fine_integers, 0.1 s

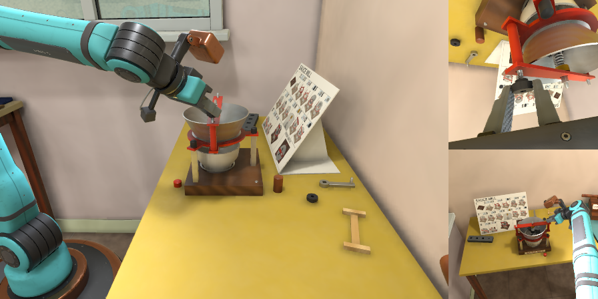R 348 -495 237, 75 -14 -65, 18 98 0, 26. Base. Camera -187 -900 455, 74 51 -43, 56 -83 -2
34845,-49460,23699,2112,22704,-978,2581,0,0,0

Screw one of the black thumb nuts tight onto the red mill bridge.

34840,-49657,22546,-167,22705,87,2322,3,-5,4
